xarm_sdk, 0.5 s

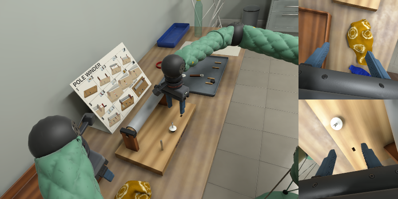R 618 193 123, 0 0 -100, 100 -2 0, 57. L 546 622 258, 18 -22 -96, -96 -26 -12, 82. Base. Camera 182 702 732, 59 -50 -63, -72 -68 -13
right.set_servo_cartesian([617.8, 192.9, 122.7, -179.8, 0.0, 88.8])
right.set_gripper_position(441)
left.set_servo_cartesian([545.6, 621.7, 257.8, -172.8, -15.0, -76.6])
left.set_gripper_position(633)
base.move(0.0, 0.0, 0.0)

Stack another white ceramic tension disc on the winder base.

right.set_servo_cartesian([666.1, 64.2, 116.4, -179.8, -0.2, 84.7])
right.set_gripper_position(418)
left.set_servo_cartesian([545.6, 621.5, 257.9, -172.8, -15.0, -76.6])
base.move(0.0, 0.2, 0.0)
